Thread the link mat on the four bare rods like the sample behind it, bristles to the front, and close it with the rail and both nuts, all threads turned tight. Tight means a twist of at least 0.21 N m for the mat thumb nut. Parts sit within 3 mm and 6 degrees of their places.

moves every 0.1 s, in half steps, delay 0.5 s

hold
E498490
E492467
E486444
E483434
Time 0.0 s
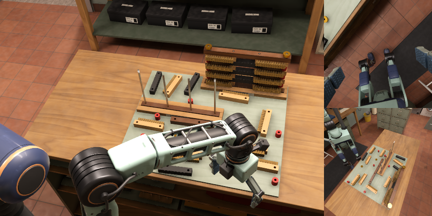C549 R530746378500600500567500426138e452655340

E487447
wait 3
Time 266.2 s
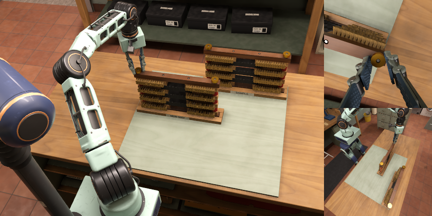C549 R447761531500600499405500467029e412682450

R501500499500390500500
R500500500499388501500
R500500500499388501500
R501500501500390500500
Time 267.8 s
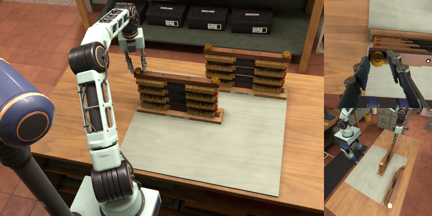C549 R447761531500600500596500529038e430671446

R500500500500390500500e517496497
R500500500500388500500
R500500500499390501500
R500500500500390503500
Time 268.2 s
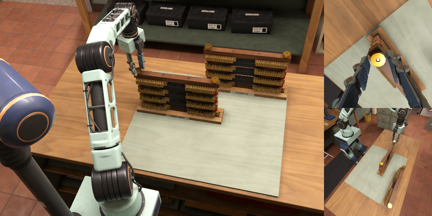C549 R447761531500600499543501590038e435670446

R500500500501392501500
R500500500500408500500
R500500500500430500500
R500500500500460500500
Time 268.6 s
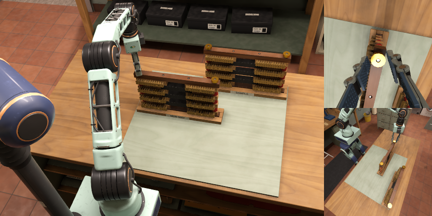C549 R447761531500600499461501592038e440669446

hold
R500500500
hold
hold
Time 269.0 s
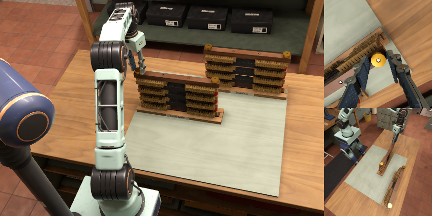C549 R447761531500600500412500547038e445669446

hold
R500500500500528500480e486500500
R500500500500560500500
R497500500500588500500
R500500500500606500500
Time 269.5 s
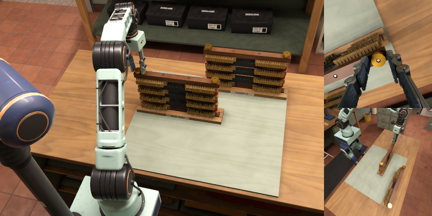C549 R447761531500600500409500542038e445669446

R501500499500614500500
R501500499499616499500
R501500499499614499500
R501500499500616497500e470502501
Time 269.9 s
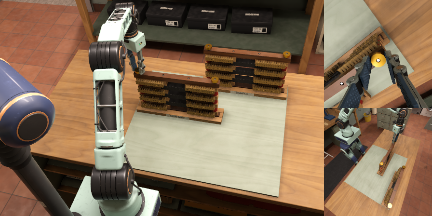C549 R447761531500600500433500574027e442669446

R501500499499616499500
R501500499499616499500
R501500499499616499500
R501500499499616499500e470510504
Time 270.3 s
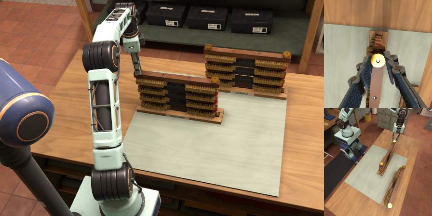C549 R447761531499600500524500597027e437669446

R501498499499616499500
R501498499499616499500
R501498499499616499500
R500498497499612499500
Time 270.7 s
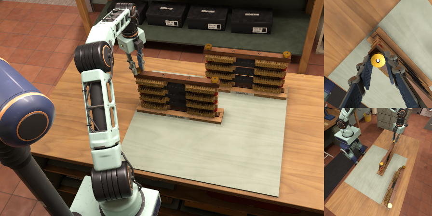C549 R447761531499600500584500554027e432670446

R501498499499602499500
R500498500499588499500e474514505
R500498500499570499500
R499498499499554499500
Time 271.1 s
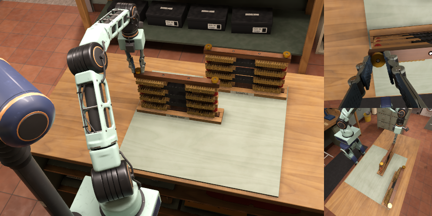C549 R447761531499600500596501470027e426672447

R499498499499548499500
R499498499499548499500
R499498499499546499500
R499498499499546499500
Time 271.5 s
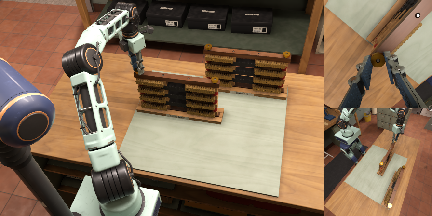C549 R447761531499600500557501418027e422674448

R499498499499546499500
R500498500500544500500
R499498499500532500500
R499498499500522500500
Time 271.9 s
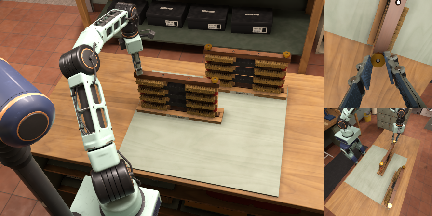C549 R447761531500600500524500403027e420675448

R500498500500518500500
R500498500499516501500
R500498500500516500500
R499498499500518500500
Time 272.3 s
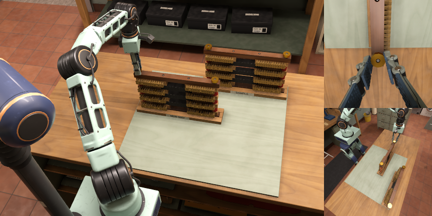C549 R447761531500600500495500400027e418676448

R500498500500518500500
R500498500500518500500
R500498500500518500500
R499498499500518500500
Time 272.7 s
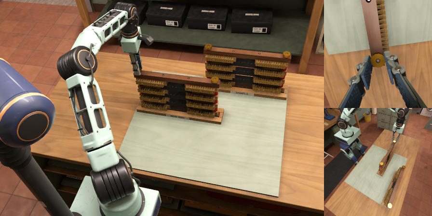C549 R447761531500600500483500401027e418676448

R499498499500516500500
R500500500500498500500
hold
hold
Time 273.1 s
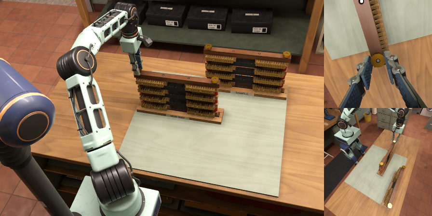C549 R447761531500600500471500404027e417677449

hold
hold
R500500500500508500500
R500500500500518500500
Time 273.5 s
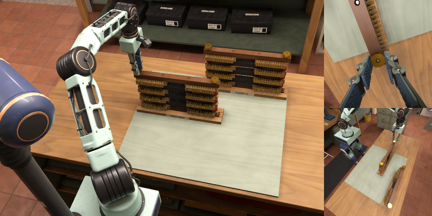C549 R447761531500600500469500405027e417677449

R500500500500522500500
R500500500500522500500
hold
hold
hold
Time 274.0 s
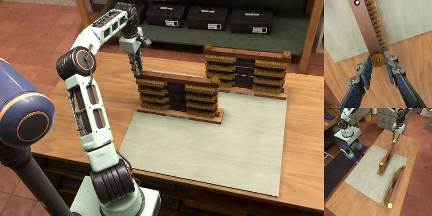C549 R447761531500600500464500407027e417677449

R501500499500504500515
hold
R500500500
hold
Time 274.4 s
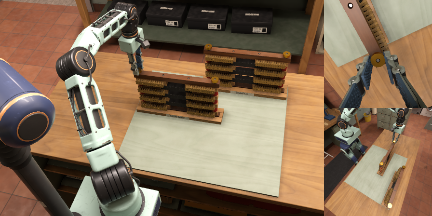C549 R447761531500600500457500410027e417677449

hold
hold
R500482500500500500518
R500462497
R500438480
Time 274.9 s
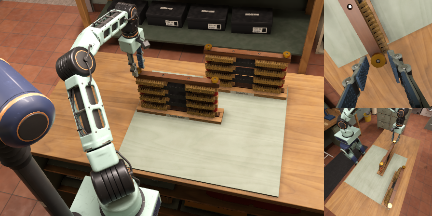C549 R447761531500600500455500411042e417677449

R499422459
R497430428
R497454402e483430413
R496472392e486432405
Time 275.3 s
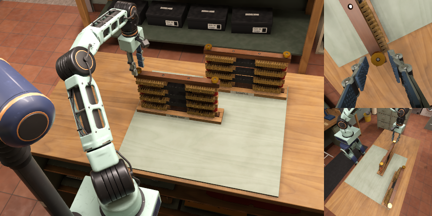C549 R447757531500600500455500411053e417676448

R496480398e497440408
R498486421
R499492450
R500498477497500500500
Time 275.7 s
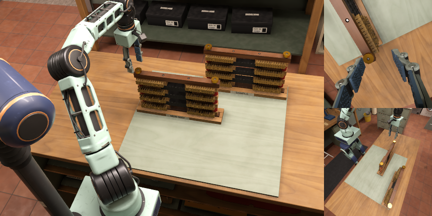C549 R447744516500600501455501411060e415663433

R500500494
hold
hold
hold
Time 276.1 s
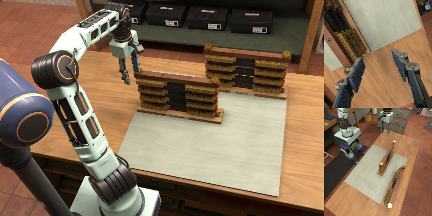C549 R446740499500600501455501411060e416652417

hold
hold
hold
hold
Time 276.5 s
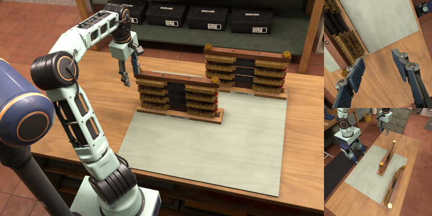C549 R446740498500600500455500411060e416652417

hold
hold
hold
hold
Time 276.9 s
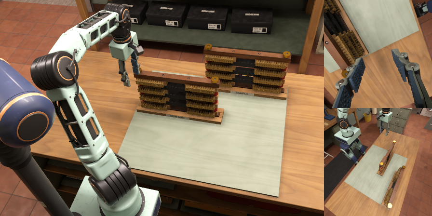C549 R446740498500600500455500411060e416652417

hold
hold
hold
hold
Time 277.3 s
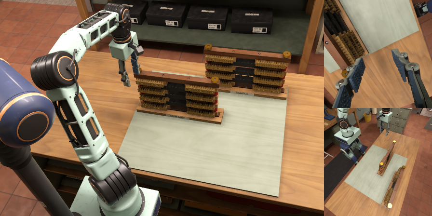C549 R446740498500600500455500411060e416652417

done
